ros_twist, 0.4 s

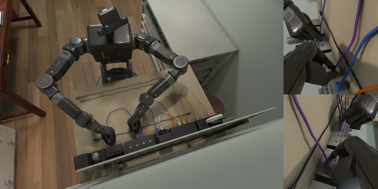R 717 -65 37, 77 11 -63, -14 99 1, 5, tips 18 33 124, 15 62 125, 6 45 63, -10 43 56, -22 42 50. L 673 94 36, 77 12 -63, -14 99 1, 0, tips 16 -37 124, 17 -52 126, 6 -45 63, -10 -42 56, -22 -42 51. Base. Camera 863 45 997, -42 12 -90, 15 99 6

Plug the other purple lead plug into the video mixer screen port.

right_twist: {linear: {x: 0.000, y: 0.000, z: 0.000}, angular: {x: 0.00, y: 0.00, z: 0.00}}
right_gripper: {position: 0.000}
right_thumb: {thumb_x: 0.000, thumb_y: 0.000, thumb_z: 0.000}
right_index: {index_x: 0.000, index_y: 0.000, index_z: 0.000}
right_middle: {middle_x: 0.000, middle_y: 0.000, middle_z: 0.000}
right_ring: {ring_x: 0.000, ring_y: 0.000, ring_z: 0.000}
right_little: {little_x: 0.000, little_y: 0.000, little_z: 0.000}
left_twist: {linear: {x: 0.001, y: -0.001, z: -0.001}, angular: {x: 0.00, y: 0.00, z: 0.00}}
left_gripper: {position: 0.000}
left_thumb: {thumb_x: -0.004, thumb_y: 0.045, thumb_z: 0.017}
left_index: {index_x: -0.010, index_y: -0.055, index_z: 0.016}
left_middle: {middle_x: 0.000, middle_y: 0.003, middle_z: 0.026}
left_ring: {ring_x: 0.001, ring_y: 0.004, ring_z: 0.017}
left_little: {little_x: 0.001, little_y: 0.006, little_z: 0.020}
cmd_vel: {linear: {x: 0.000, y: 0.000}, angular: {z: 0.000}}
